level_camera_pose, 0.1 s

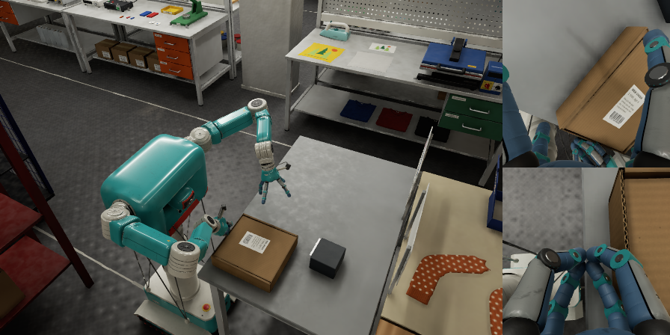R -143 1285 1056, 34 74 57, 34 47 -81, 4, tips 0 -9 123, 9 0 124, 0 8 122, -9 0 123. L 72 1155 1133, 20 93 -31, 83 -33 -44, 126, tips 0 73 123, 96 0 108, 0 -73 123, -95 0 110. Base. Camera 2131, -2 66 75, 100 3 0
R464821514534574557534547419004t500500500i500500500m500500500r500500500 L518789533520593469583467456126t500500500i500500500m500500500r500500500 B500500500

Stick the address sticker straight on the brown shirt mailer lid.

R467821513534574557534547419002m500499499r501500500 Lr498500498
